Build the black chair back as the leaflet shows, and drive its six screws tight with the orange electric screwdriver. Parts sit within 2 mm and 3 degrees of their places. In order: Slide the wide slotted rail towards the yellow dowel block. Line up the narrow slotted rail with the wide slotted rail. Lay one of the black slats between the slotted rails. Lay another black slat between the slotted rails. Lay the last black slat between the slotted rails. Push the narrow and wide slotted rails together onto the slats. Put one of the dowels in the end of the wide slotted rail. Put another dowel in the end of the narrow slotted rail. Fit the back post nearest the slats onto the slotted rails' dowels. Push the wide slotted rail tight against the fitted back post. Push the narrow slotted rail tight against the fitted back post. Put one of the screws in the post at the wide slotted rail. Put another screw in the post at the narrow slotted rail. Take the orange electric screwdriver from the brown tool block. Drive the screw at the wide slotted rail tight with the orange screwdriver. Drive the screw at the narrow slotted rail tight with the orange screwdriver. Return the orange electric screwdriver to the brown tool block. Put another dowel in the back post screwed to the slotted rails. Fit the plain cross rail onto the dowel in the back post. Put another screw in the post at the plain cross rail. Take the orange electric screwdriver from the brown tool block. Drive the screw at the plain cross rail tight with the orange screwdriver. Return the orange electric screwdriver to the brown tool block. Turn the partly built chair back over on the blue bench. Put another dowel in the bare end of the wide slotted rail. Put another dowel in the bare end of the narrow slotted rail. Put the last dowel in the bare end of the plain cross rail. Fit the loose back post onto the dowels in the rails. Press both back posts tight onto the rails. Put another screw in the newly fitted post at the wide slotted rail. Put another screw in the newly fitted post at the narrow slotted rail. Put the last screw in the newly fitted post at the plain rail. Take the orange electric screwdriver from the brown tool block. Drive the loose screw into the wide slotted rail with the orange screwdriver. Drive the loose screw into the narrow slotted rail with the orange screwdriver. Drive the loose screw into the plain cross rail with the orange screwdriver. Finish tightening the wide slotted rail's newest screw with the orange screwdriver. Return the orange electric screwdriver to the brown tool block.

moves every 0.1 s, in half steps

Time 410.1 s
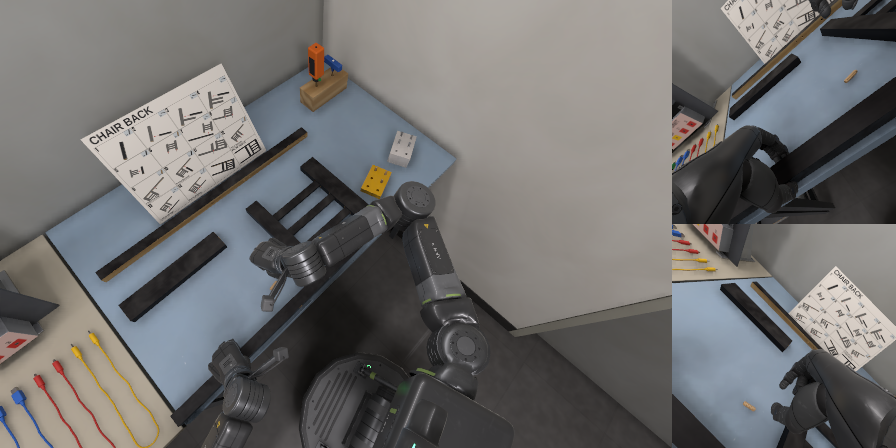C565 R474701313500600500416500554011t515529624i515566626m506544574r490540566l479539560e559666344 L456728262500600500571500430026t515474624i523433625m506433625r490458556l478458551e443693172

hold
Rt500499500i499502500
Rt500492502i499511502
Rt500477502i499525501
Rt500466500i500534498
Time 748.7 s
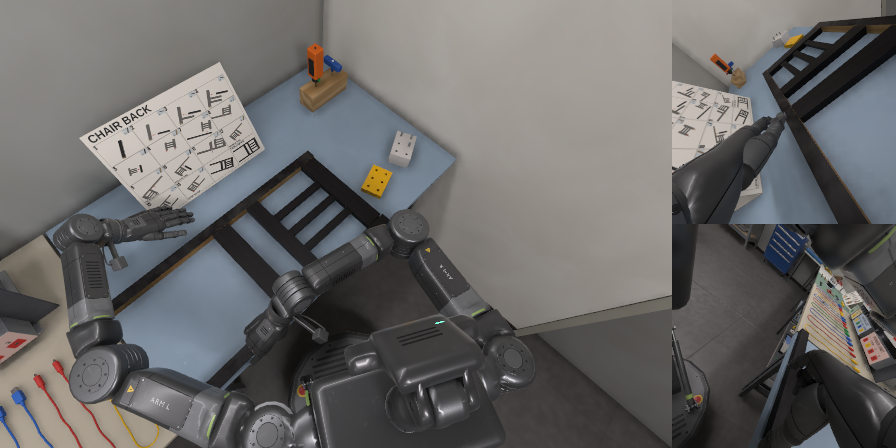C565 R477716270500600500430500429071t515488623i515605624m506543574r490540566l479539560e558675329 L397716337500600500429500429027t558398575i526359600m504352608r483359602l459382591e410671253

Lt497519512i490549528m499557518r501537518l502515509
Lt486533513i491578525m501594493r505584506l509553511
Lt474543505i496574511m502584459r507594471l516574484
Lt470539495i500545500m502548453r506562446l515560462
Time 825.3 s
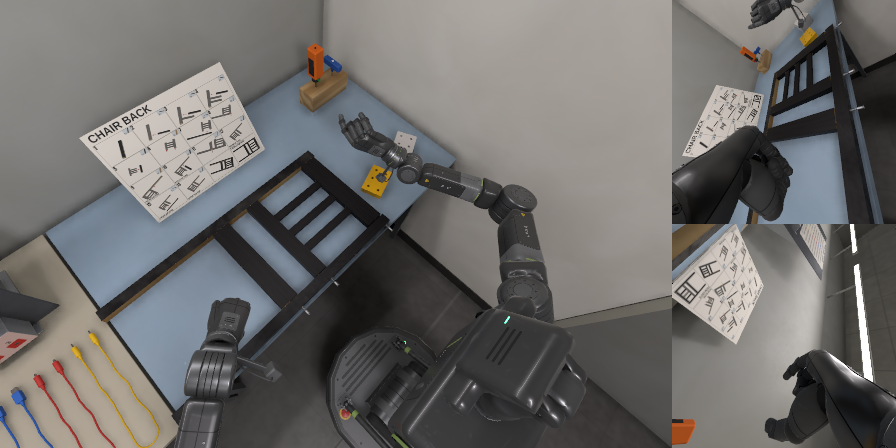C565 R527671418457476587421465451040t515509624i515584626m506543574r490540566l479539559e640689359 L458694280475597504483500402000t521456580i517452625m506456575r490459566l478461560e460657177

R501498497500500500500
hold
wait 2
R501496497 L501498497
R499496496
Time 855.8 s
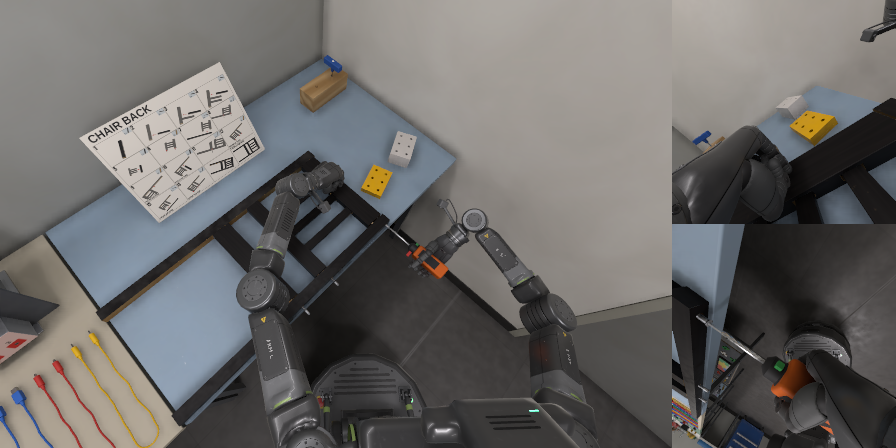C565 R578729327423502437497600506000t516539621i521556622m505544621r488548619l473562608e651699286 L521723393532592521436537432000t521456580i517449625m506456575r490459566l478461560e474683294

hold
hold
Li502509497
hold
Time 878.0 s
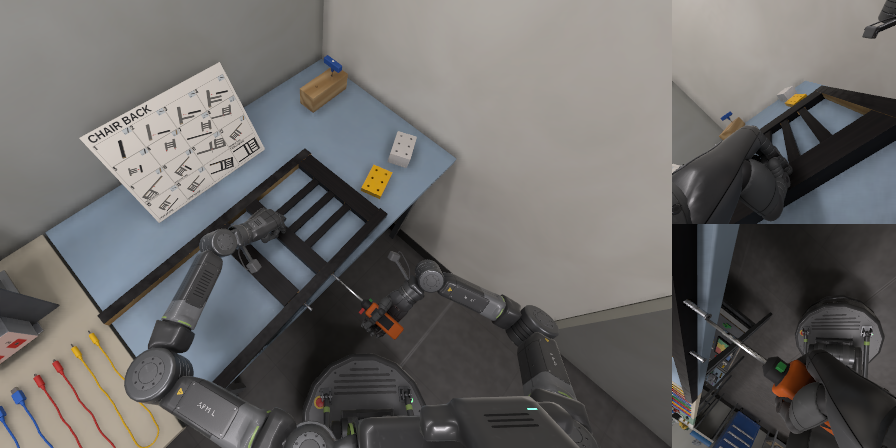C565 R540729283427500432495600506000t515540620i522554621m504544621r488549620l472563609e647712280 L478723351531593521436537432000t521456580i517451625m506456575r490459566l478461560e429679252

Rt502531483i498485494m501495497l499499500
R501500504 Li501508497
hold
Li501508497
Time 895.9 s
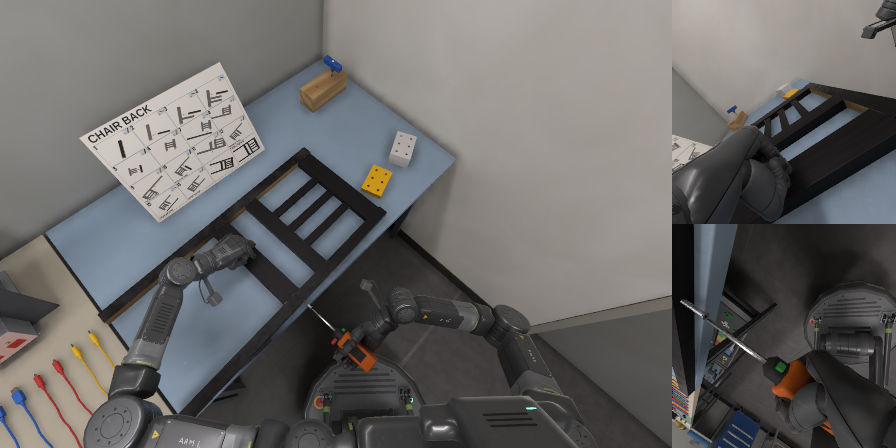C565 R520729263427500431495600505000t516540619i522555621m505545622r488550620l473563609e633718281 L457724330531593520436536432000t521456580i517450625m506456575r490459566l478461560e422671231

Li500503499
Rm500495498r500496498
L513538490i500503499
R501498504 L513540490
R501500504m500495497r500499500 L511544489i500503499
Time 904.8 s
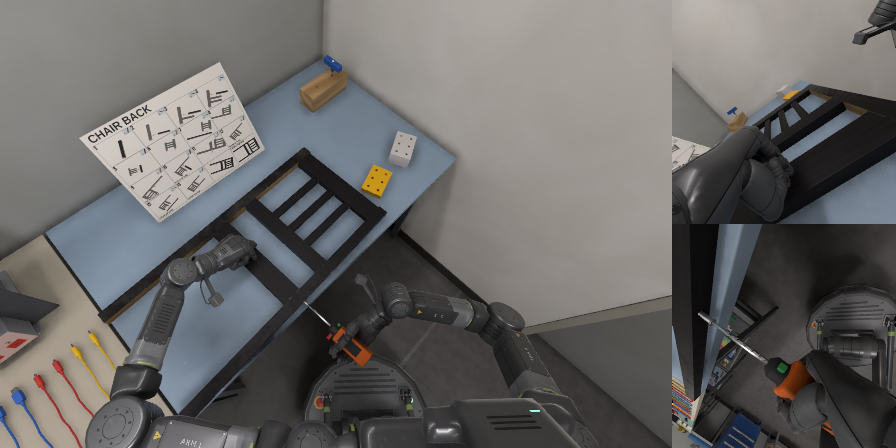C565 R517729266427501432496600506000t514540619i518555621m504545622r487550621l471562609e629717283 L458723330531593521436537432000t521456580i519453624m506456575r490459566l478461560e422672231

hold
Li501509496
hold
Li501508497
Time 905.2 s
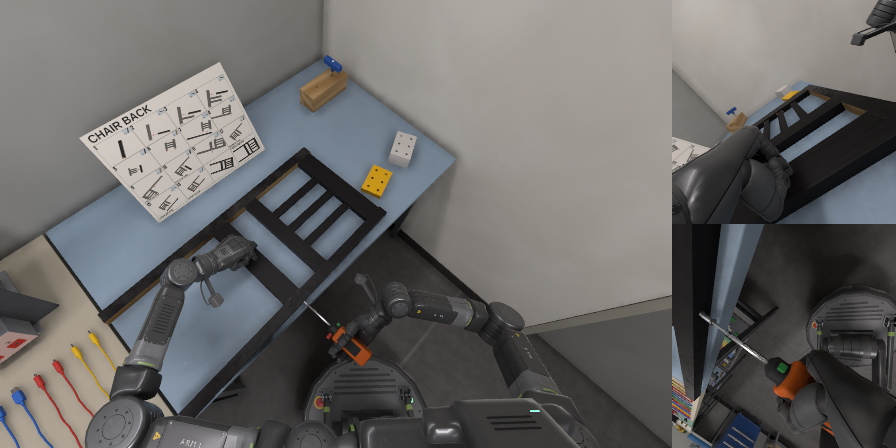C565 R516729267427502432496600507000t514541619i518555621m504545622r487550621l471562609e628717283 L458723329532593520436537432000t521456580i517453624m506456575r490459566l478461560e422672231

Rt504528486m501494497r500499499l500499500
hold
Rm500495498r500498499 Li500508497
Ri501486495m498500500r501498499l500498500 Li501509497
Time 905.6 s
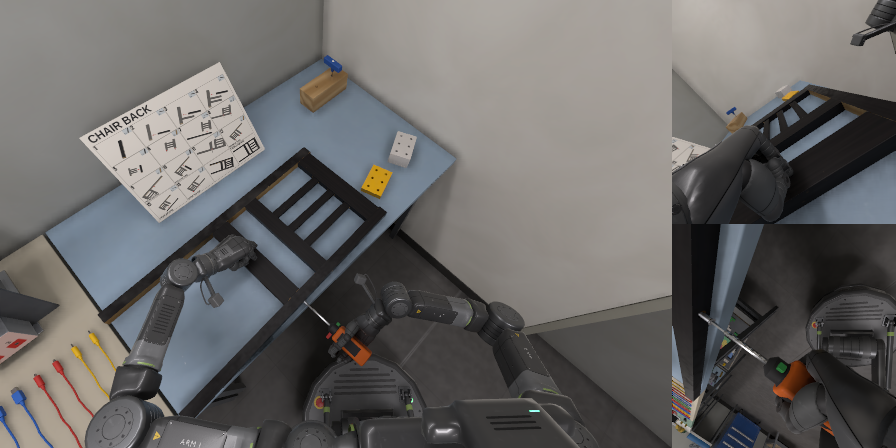C565 R516729266427502431496600506000t515540619i519554621m507546623r487549620l471562609e628717283 L458724329532593520436537432000t521456580i517453624m506456575r490459566l478461560e422672231

hold
Rm499495497 Li500507497
Ri499486495m500492496l501497500
hold
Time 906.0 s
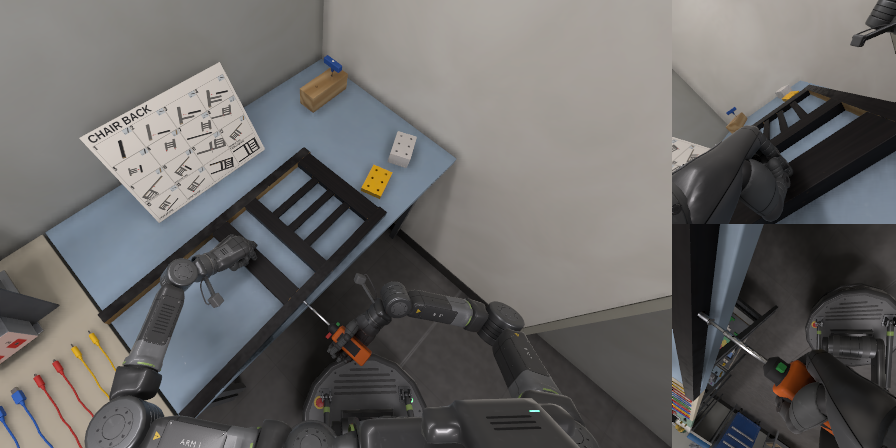C565 R516729267427502431496600506000t515540619i521555621m504545622r488549619l471563609e628717283 L458723329532593520436537433000t521456580i517453624m506456575r490459566l478461560e422672231

Rm501492496
Li500507497
Ri500485494l500496499
hold
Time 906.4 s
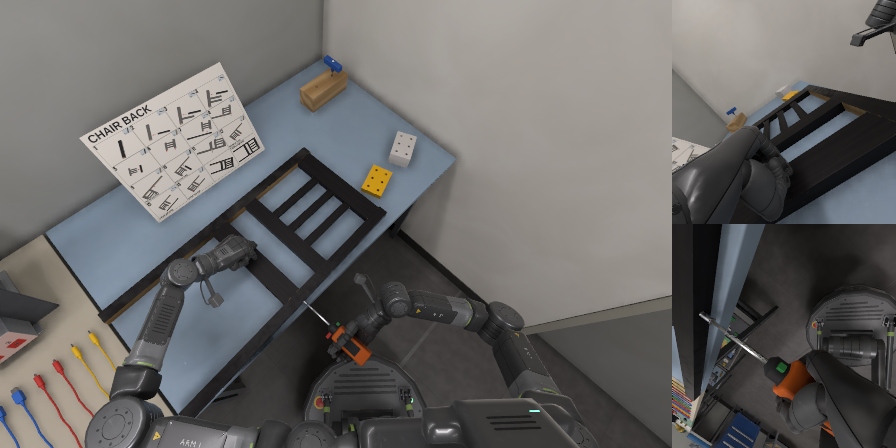C565 R516729267427502431496600506000t515540619i520555621m504545622r488549619l471562609e628717283 L458723329532593520436537433000t521456580i517453624m506456575r490459566l478461560e422672231

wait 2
R495498509 Li500506497
hold
R493498509 Li500507497
Li499505498
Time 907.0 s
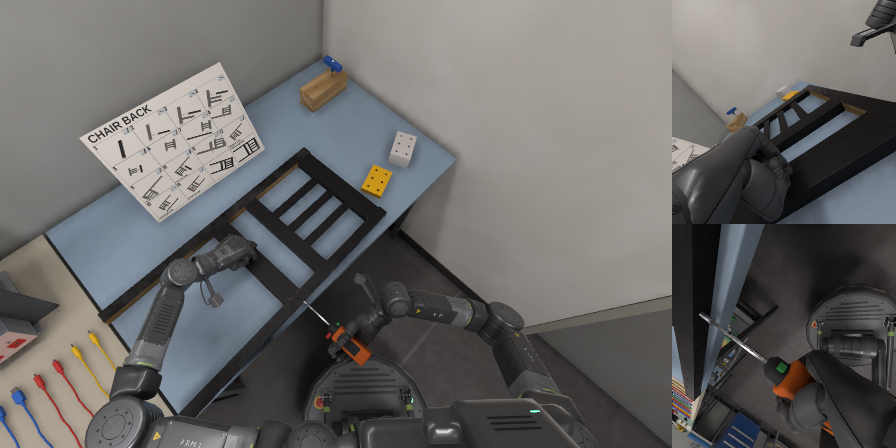C565 R516729267427501431496600506000t515540619i520554621m504545622r488549619l471561609e628717283 L458723329532593520436537433000t521456580i517453624m506456575r490459566l478461560e422672231

R494498511
R492498512 Li500506497
Li500508497
Li500507497
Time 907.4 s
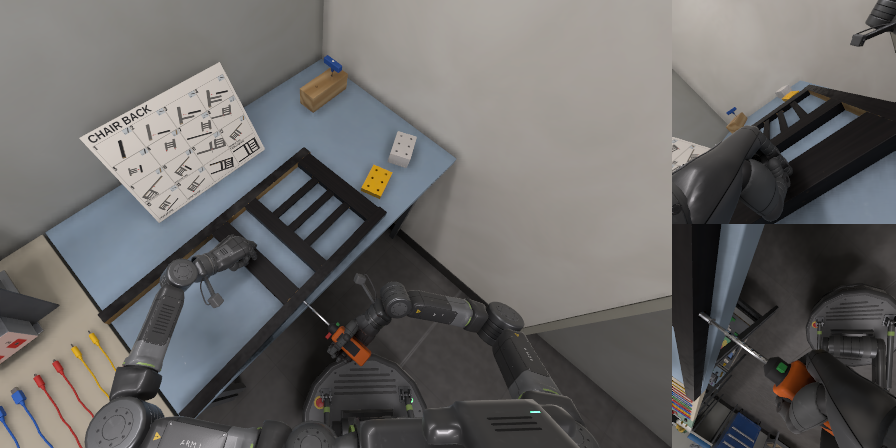C565 R516729267427502432496600506000t515540619i520554621m504545622r488549619l471562609e628717283 L458723329531593520436537432000t521456580i517452624m506456575r490459566l478461560e422672231

R493498514
R491498514 Li499506498
Li500507497
Rm501493495l501498500
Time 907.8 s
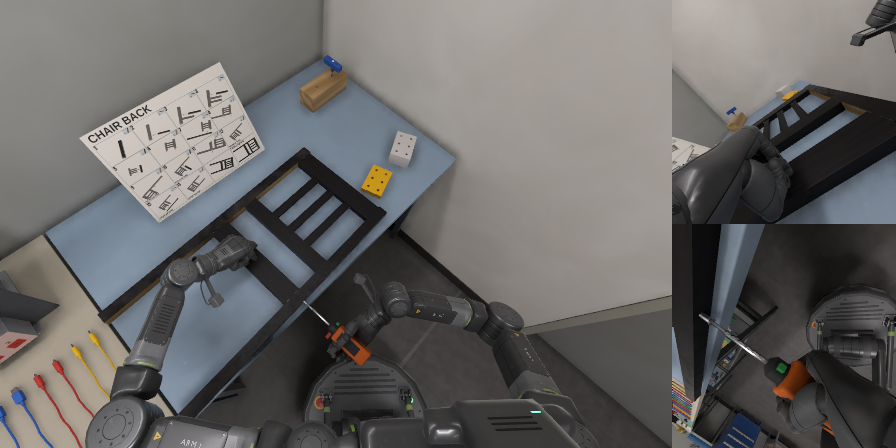C565 R516729267427502432496600506000t515540619i520554621m504545622r488549619l471562609e628717283 L458723329531593520436536432000t521456580i517453624m506456575r490459566l478461560e422672231

R489498515 Li500506498
L504552494
Rt506530484m501494497
R489496515
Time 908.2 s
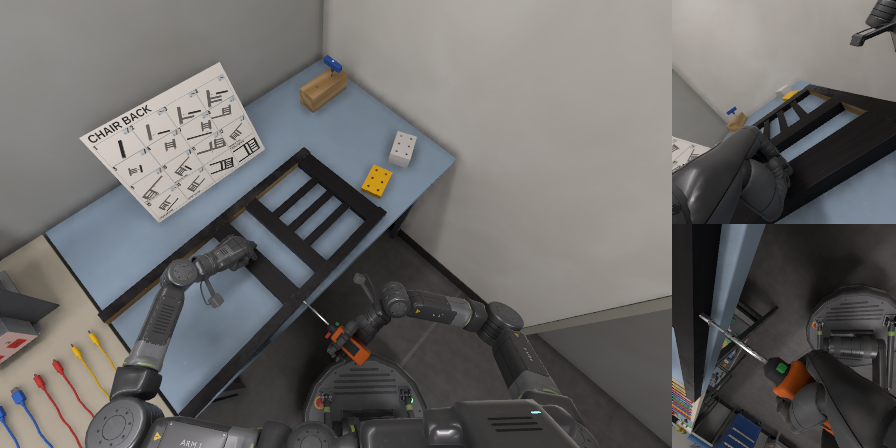C565 R516729267427502432497600506000t515540619i520555621m504544621r488549619l471563609e628717283 L458723329531593520436536432000t521456580i517453624m506456575r490459566l478461560e422672231

hold
R489498515
hold
R490498517
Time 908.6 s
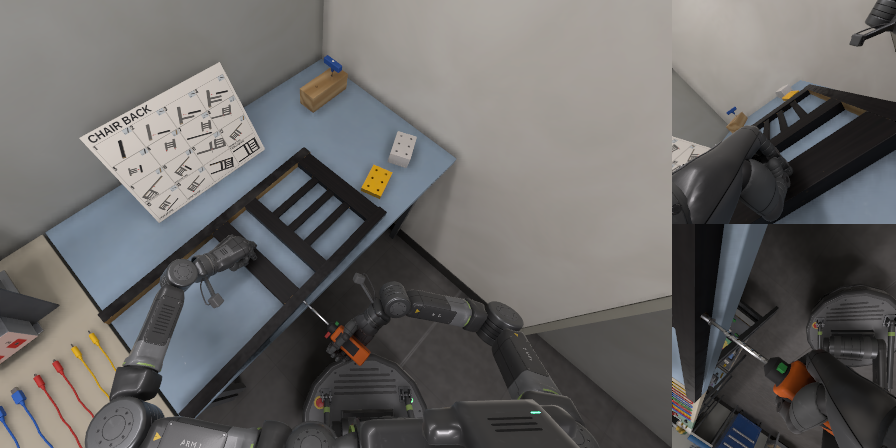C565 R515729267427502432497600507000t515540619i520555621m503544622r488549619l471562609e627716283 L458723329531593520436536432000t521456580i517452624m506456575r490459566l478461560e422672231

Li500506498
R489498515
R489498515 Li499505498
R489496515 L506550493i500506498
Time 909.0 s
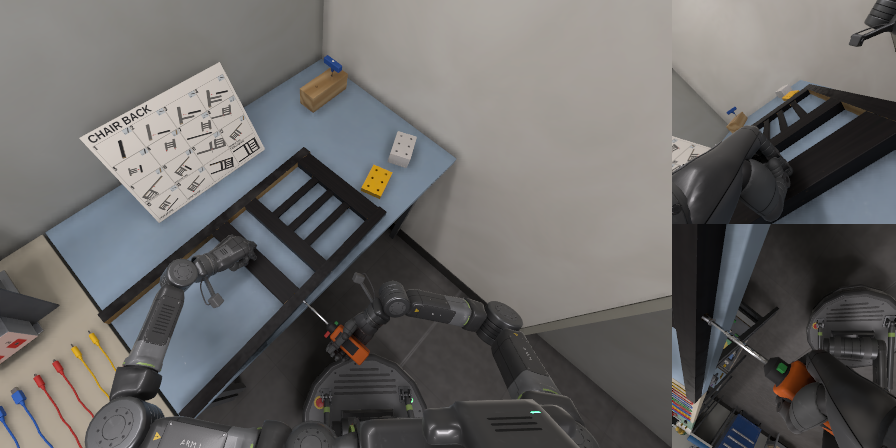C565 R515729267427502432497600507000t515540619i520555621m503544622r488549619l471562609e627716284 L458724329531593520436536432000t521456580i517453624m506456575r490459566l478461560e422672231

R489496515
hold
R489498515 Li499505498
hold
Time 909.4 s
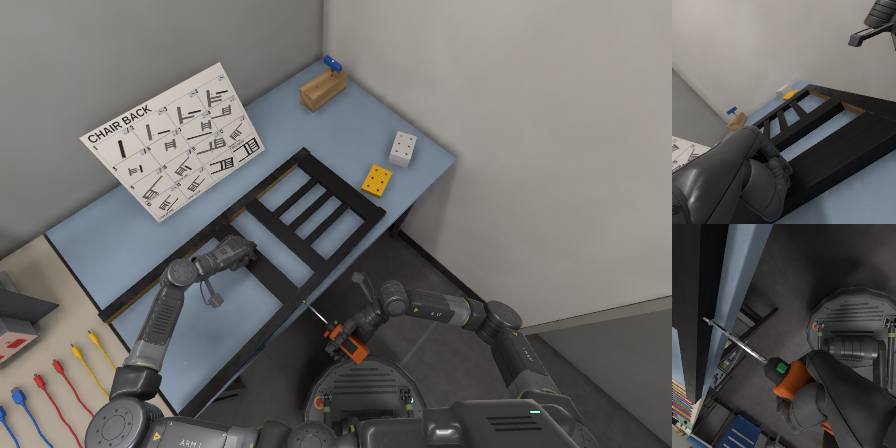C565 R515729268427502432497600507000t515540619i520555621m503544622r488549619l471562609e627716284 L458724329531593520436536432000t521456580i517452624m506456575r490459566l478461560e422672231

hold
R491496514
R491496514
R491496514
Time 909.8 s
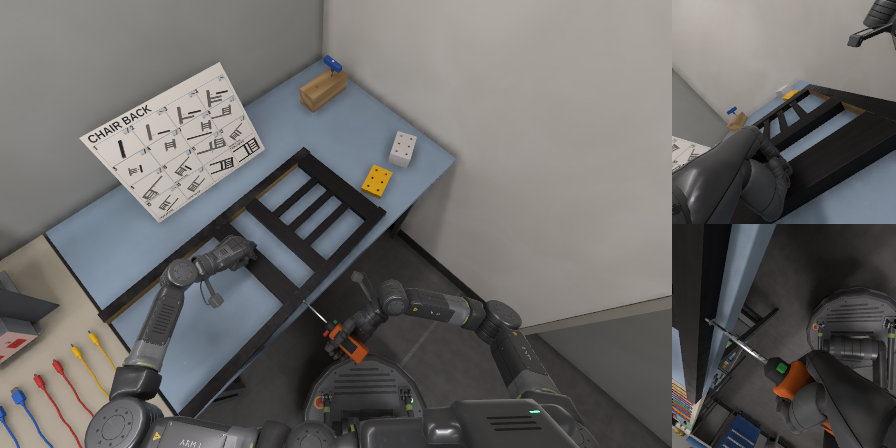C565 R514729268427503432497600507000t515541619i520555621m503544622r488549619l471562609e626716284 L458724329531593521436536432000t521456580i517452624m506456575r490459566l478461560e422672231

R491498514
R491498514
L508550493i499504498
R490496513
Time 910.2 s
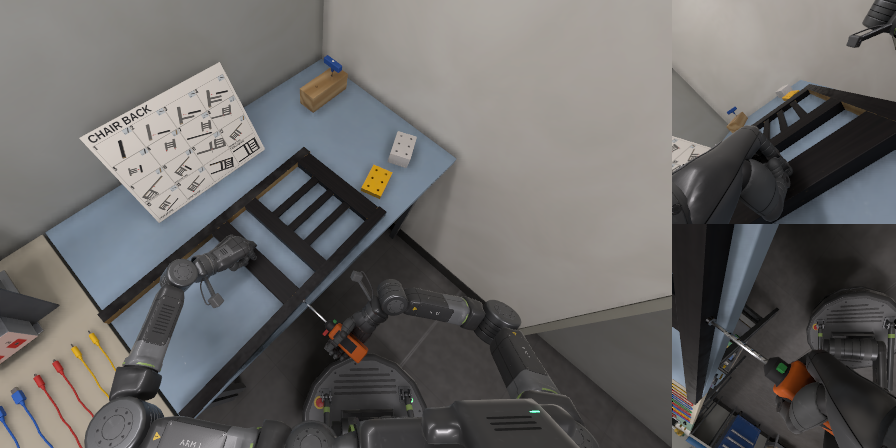C565 R514729269427503432497600507000t515541619i520555621m503544622r488549619l471562609e626716284 L458724329531593521436536432000t521456580i517453624m506456575r490459566l478461560e422672231

R490496513
R491498514
R491498514
hold
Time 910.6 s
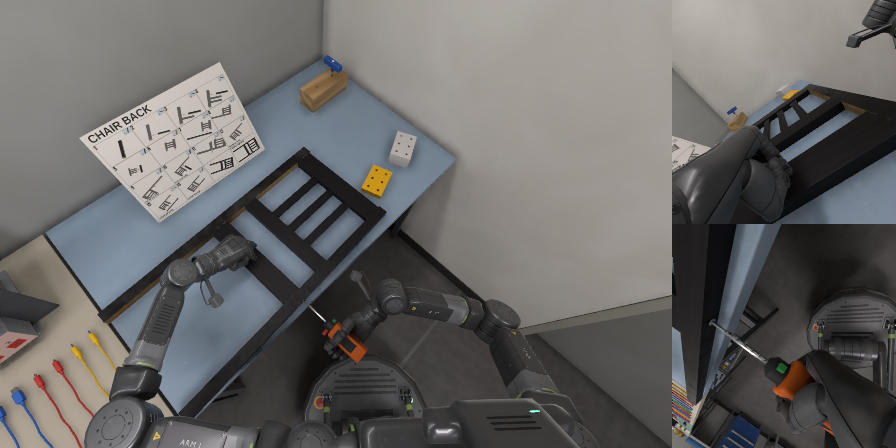C565 R514729269427503432497600507000t515541619i520555621m503544622r488549619l471562609e625716284 L458724329531593521436536432000t521456580i517453624m506456575r490459566l478461560e422672231

R491496514
hold
R491496514
Li499503498
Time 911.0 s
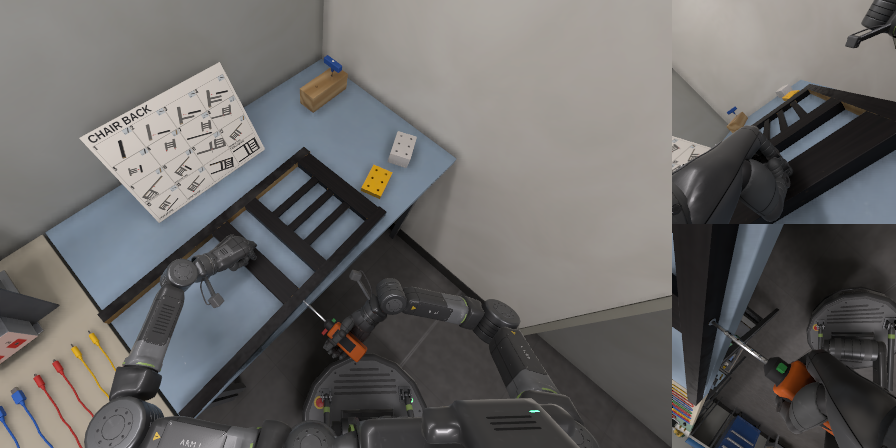C565 R513729269427503432497600508000t515541619i520555621m503544622r488549619l471562609e625716285 L458724329531593521436536432000t521456580i517453624m506456575r490459566l478461560e422672231

R491498514
hold
R490496513 Li499503498
Li499502498
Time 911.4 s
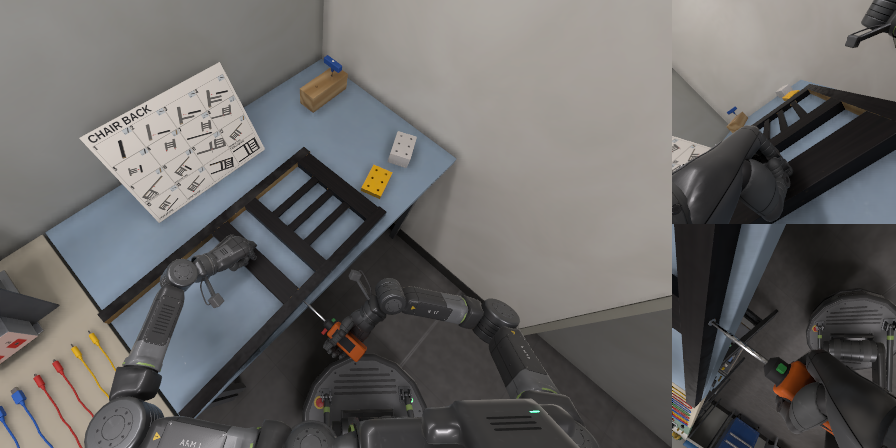C565 R513729269427505432498600509000t515541619i520555621m503544622r488549619l471562609e625715285 L458724329531593521436536432000t521456580i517453624m506456575r490459566l478461560e422672231

R489496515
Li498501499
L509550490
R489496515 Li498500499
R488496518 Li498500499
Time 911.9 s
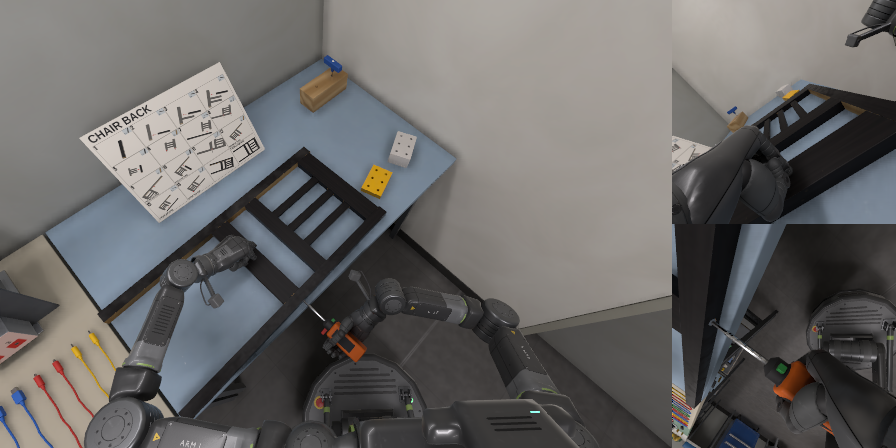C565 R513729269427505432499600509000t515541619i520555621m503545622r488549619l471562609e624715285 L458724329531593521436536432000t521456580i517451625m506456575r490459566l478461560e422672231

Li498500499
R488494518 Li498499499
hold
Li497499499
hold
Li497499499
hold
Li497499500
hold
Li497499500
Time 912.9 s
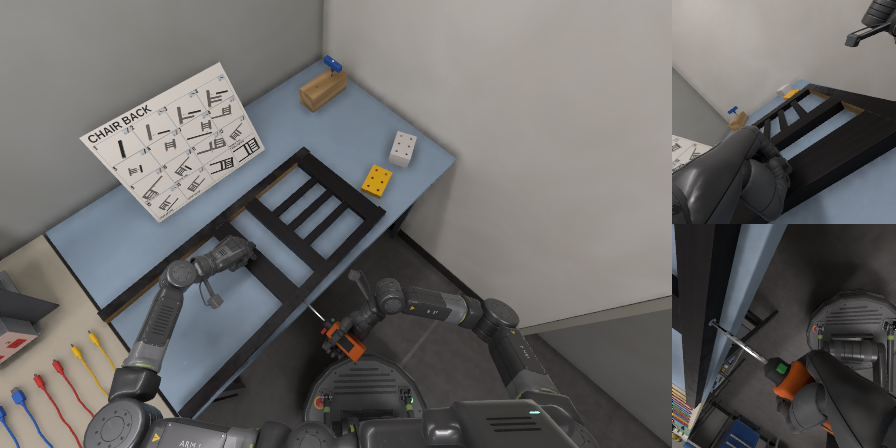C565 R513729270427505432499600509000t515541619i520555621m503545622r488549619l471562609e624715285 L457724329531593521436536432000t521456580i517449625m506456575r490459566l478461560e422671231

hold
hold
R491496514497496503500 L510550498
R493498514500496500500 L503550503i498500499e503504518
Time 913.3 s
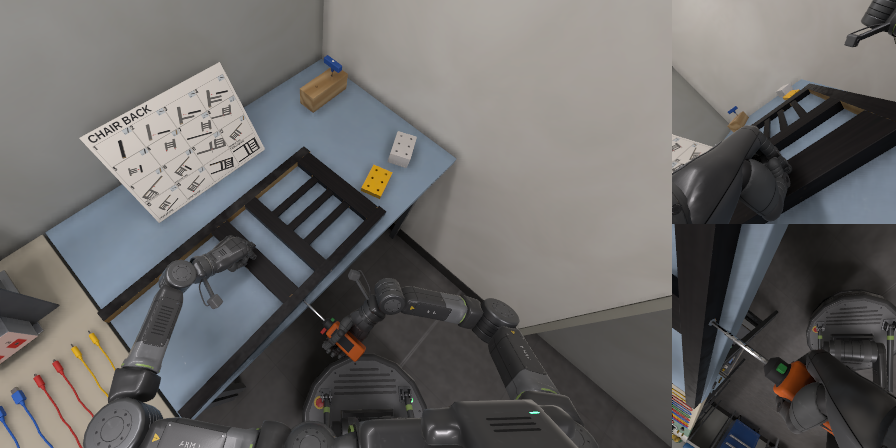C565 R512729270427506432499600510000t515541619i520555621m503544622r488549619l471562609e624715286 L457724329531593521436537432000t521456580i517449625m506456575r490459566l478461560e422672231

R494498511504496499500 L503550503i498500499e503508514
R497500510505498496500 Le503510512
R500502504507498495500
R503502501506498493500 L503548497
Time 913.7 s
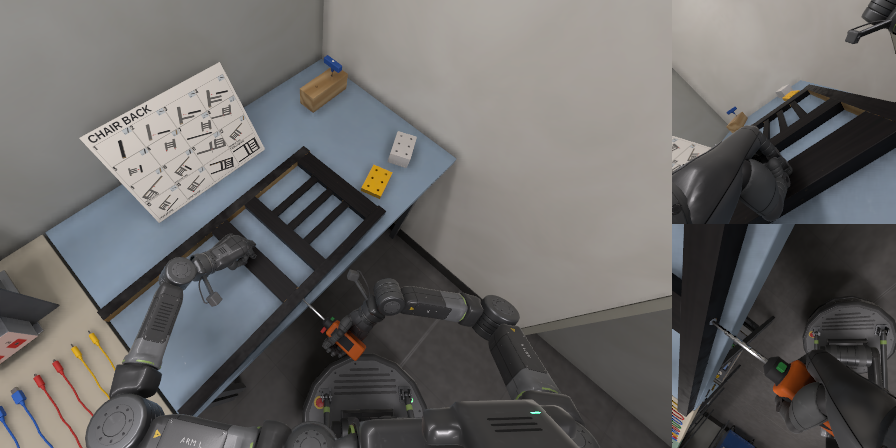C565 R513730270427512433503599515000t516541619i521555621m503544621r488549619l471562609e623712287 L457724330532593520436537433000t521456580i517451625m506456575r490459566l478461560e422671232

R510500494504498494500 L502536495i497497500
R520500486501498497500 L502524493i497497500
R524500484 L503510492
R522498485 L503496492
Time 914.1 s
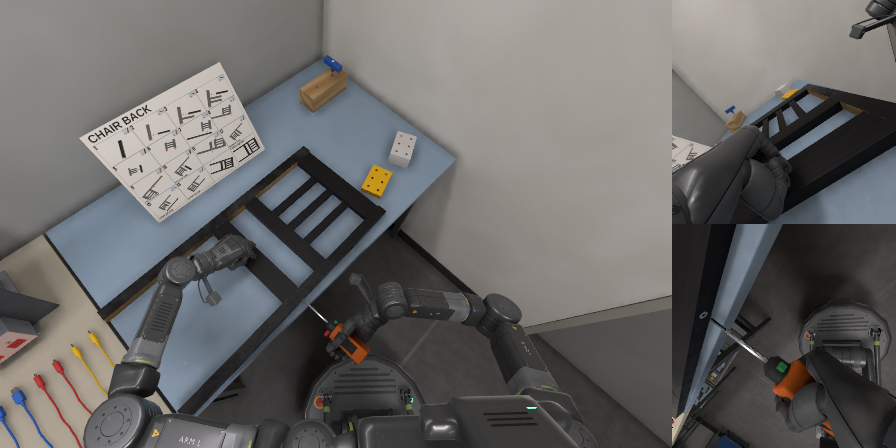C565 R516730268428515432505599516000t516541619i521555621m504544621r488549619l472562609e626712287 L457724329531593518435535432000t521456580i517449625m506456575r490459566l478461560e422671231

R513498490 L504476494
L504458494
R503498497 L503452497i499499500
L503460497i500501500
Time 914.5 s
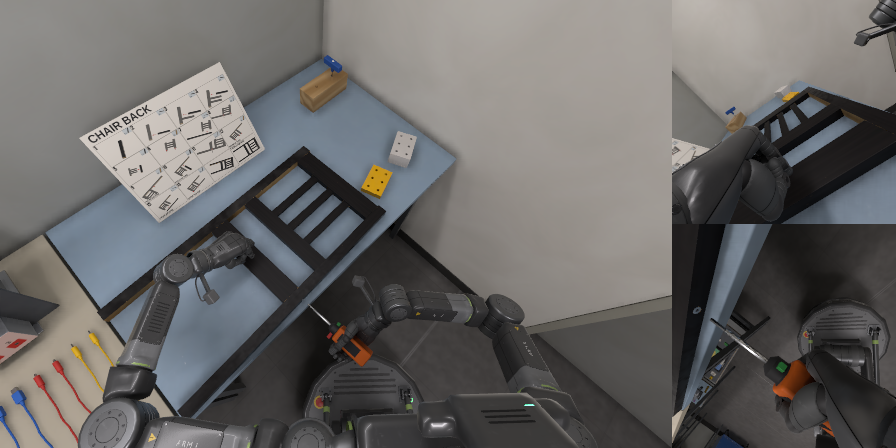C565 R517730266428515432505599516000t516541619i521555621m504544621r488549619l472562609e628712286 L457718329530594517435533432000t521456580i517451625m506456575r490459566l478461560e422669230

L504474499
Li500499500
hold
Rt503530484i499486495m501495497
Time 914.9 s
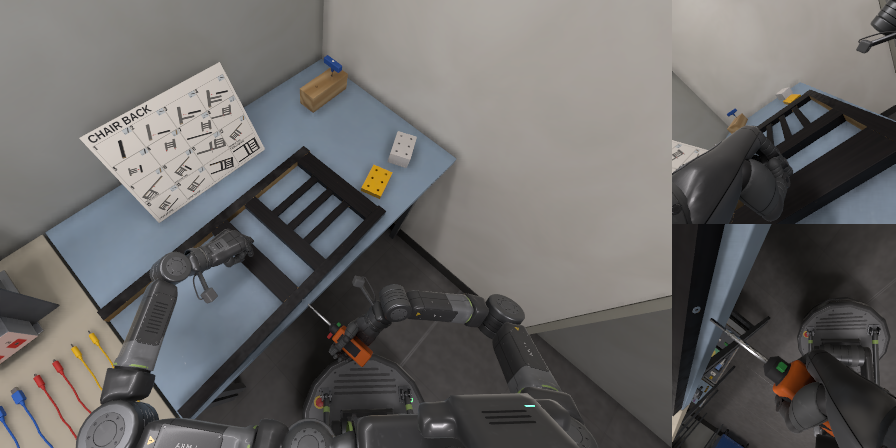C565 R517730266428515432505599516000t516541619i521555621m504544621r488549619l472562609e628712286 L457714328530594517435533432000t521456580i517453624m506456575r490459566l478461560e422668229

Li500501500
Li500502500
R503498497 Li500501500
Li500499500
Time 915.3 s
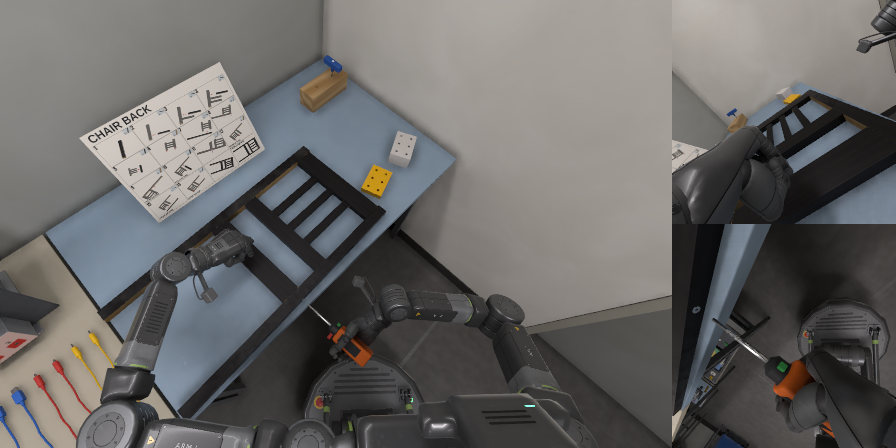C565 R517730266428515432505599516000t516541619i519555621m503544621r488548619l471561609e628712286 L457714328530594517435533432000t521456580i517453624m506456575r490459566l478461560e422668229

R503498497
R503498497
hold
Li500498501
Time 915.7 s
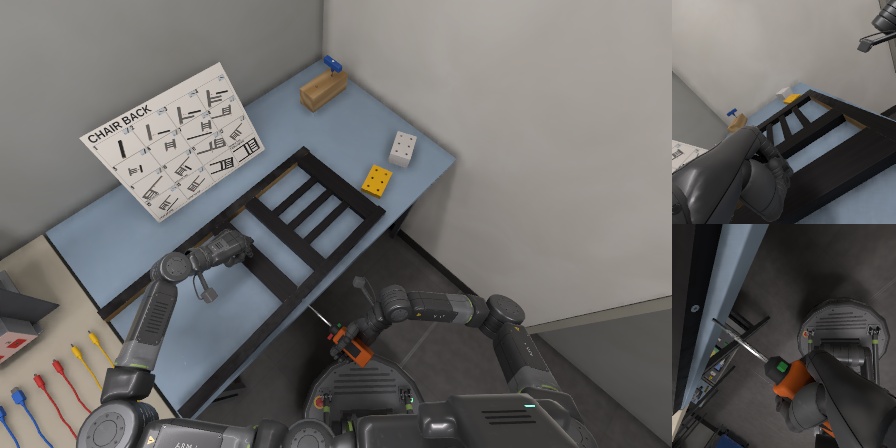C565 R517730266428515432505599516000t516541619i519555621m504544621r488548619l471561609e628712286 L457714328530594517435533432000t521456580i518454624m506456575r490459566l478461560e422668229

R511498496502500499500 L511498506
R533498487504502499500 L531498524
R556498499502502499500 L554498543
R569496537499500503500 L573498559
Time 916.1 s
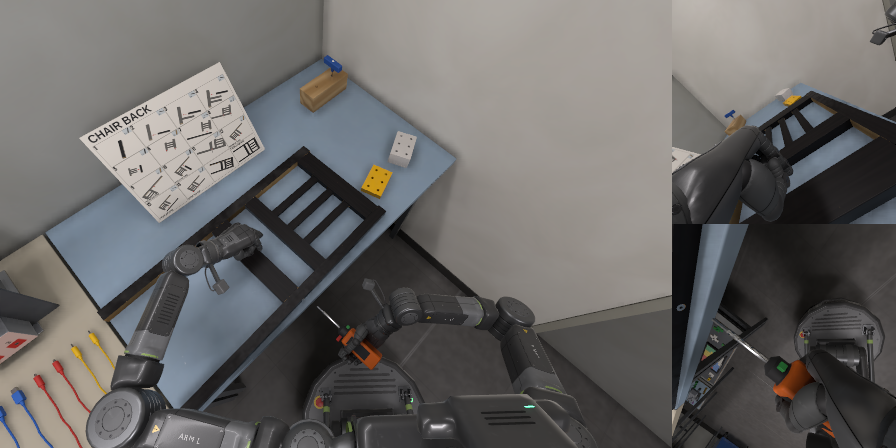C565 R525730266428515433505598517000t516541619i519555621m504544621r488548619l471561609e634712285 L465714335530594517435533432000t521456580i518452625m506456575r490459566l478461560e423671234

R572496573497500503500 L584498570e520520578
R573498587497500503500 L587500573502500499500
R576498588497500503500t503529484i501484494m501496498l501498500 L587500573
R574496584498500505500 L584500570
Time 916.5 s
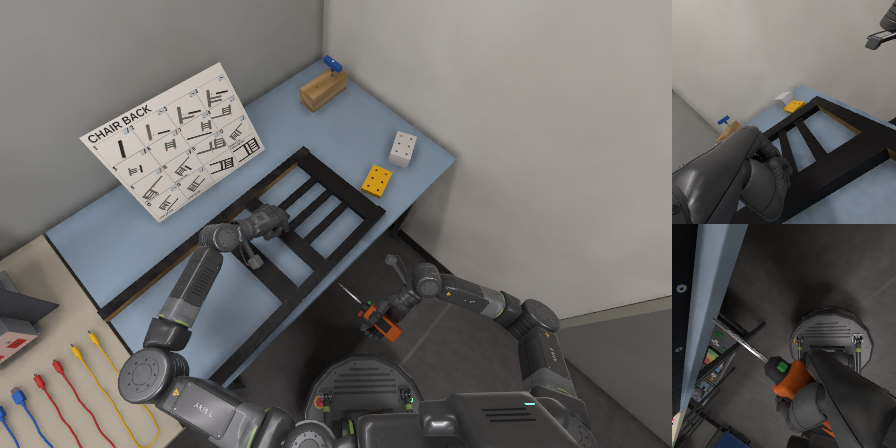C565 R539730282427512433503599515000t516541619i519555621m503544621r488548619l471561609e647709282 L481715348530594517435533432000t521456580i518452625m506456575r490459566l478461560e428675251

R573494585498500505500 L586498571
R572496583496500506500 L586498571
R573496585 L586498571e557504583
R574498584497500503500 L586500571e562500581
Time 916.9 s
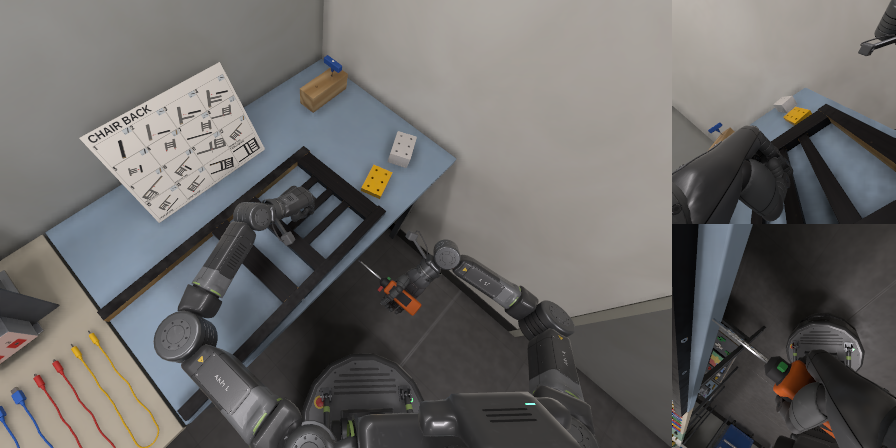C565 R556729302426507433498599512000t515541619i518555621m503544621r488548619l471561609e654705281 L501715366530594517435533432000t521456580i518452625m506456575r490459566l478461560e439678268

R574494584497500503500 L586498571e570500580
R572496583497500503500 L584500570e578502577
R572494583498500505500 L584498570
R571498581498500505500 L583500568
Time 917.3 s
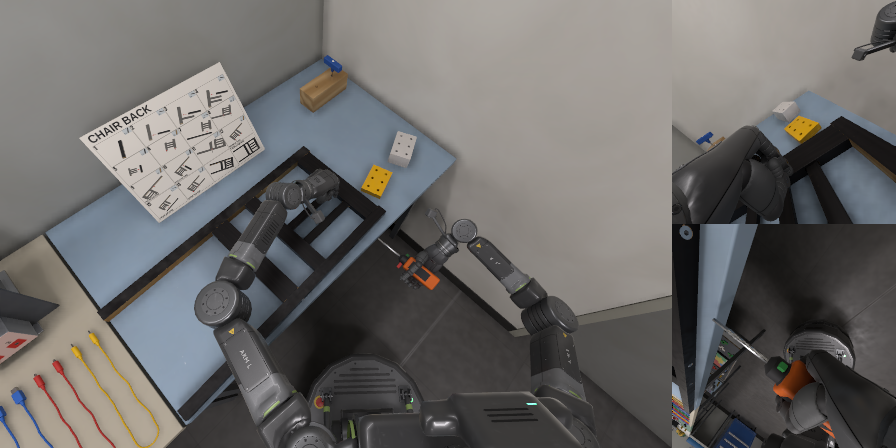C565 R572729320426502432494599509000t515541619i518555621m503544621r488548619l471561609e654701283 L519716381531594517435533432000t521456580i518452625m506456575r490459566l478461560e455678284

R561498579497500503500 L574500561
R537496567 L554498545
R513496549500500500500 L532496526
R490496530 L512498508
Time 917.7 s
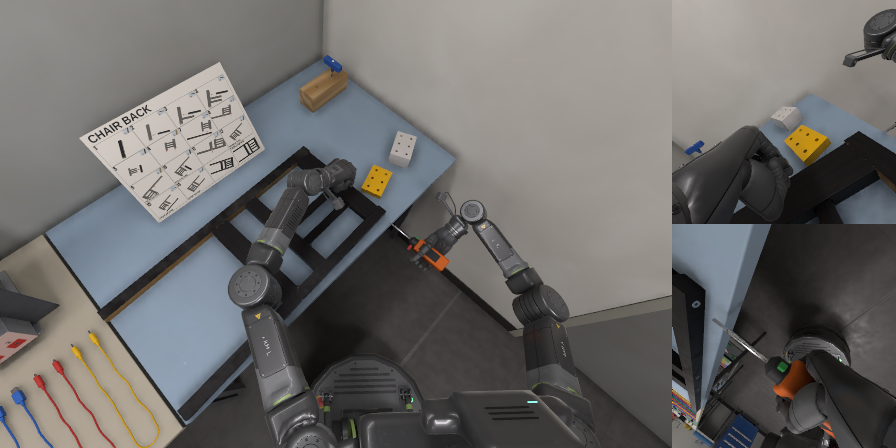C565 R579729333426500432492599508000t515541619i518555621m503544621r488548619l471561609e647697289 L530716390530594517435533432000t521456580i518452625m506456575r490459566l478461560e470678293

R483496516t502529485m501497499l501497499 L500498500
hold
hold
hold
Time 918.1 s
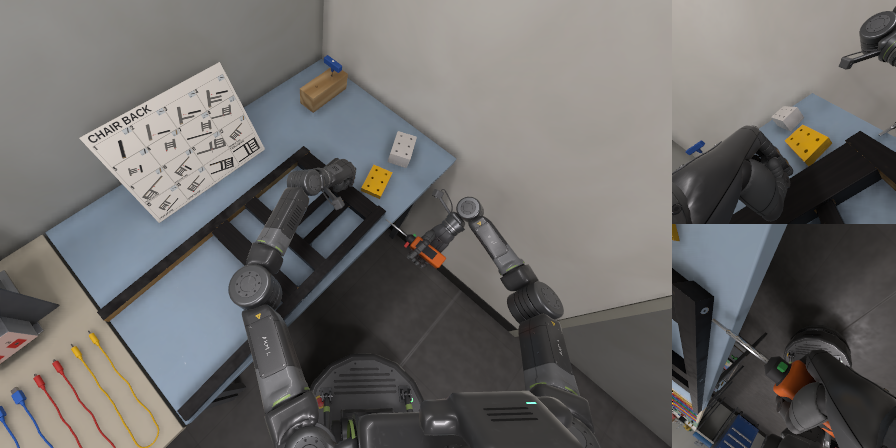C565 R577729335426500432493599508000t515541619i518555621m504545622r488548619l471560609e643696291 L529716390530594517435534432000t521456580i518452625m506456575r490459566l478461560e471678293

Rt502529484m501495497l501499500
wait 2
R497496499 L499496496
Ri502483493m502496498
L499496496
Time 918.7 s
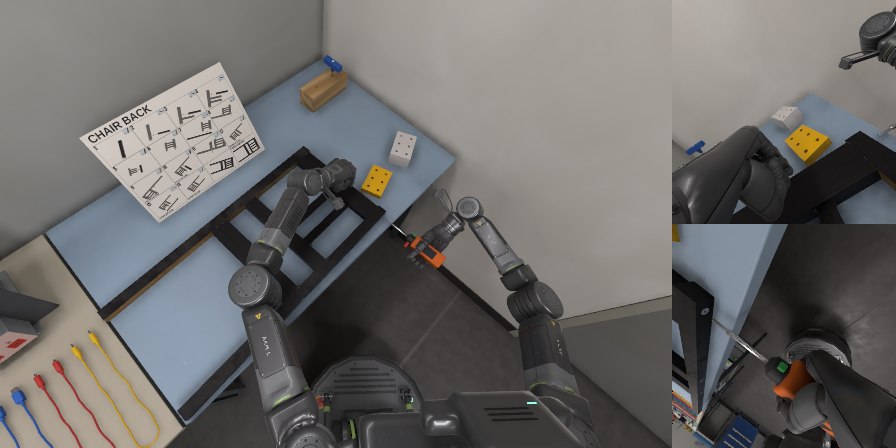C565 R577729335426500433493599508000t515541619i518555621m504545622r488548619l471561609e643696291 L529716390530594517435534432000t521456580i518452625m506456575r490459566l478461560e471678293

hold
Rm500494497
R499496498 L501506497
R494498502i502485494m499493496 L501522497
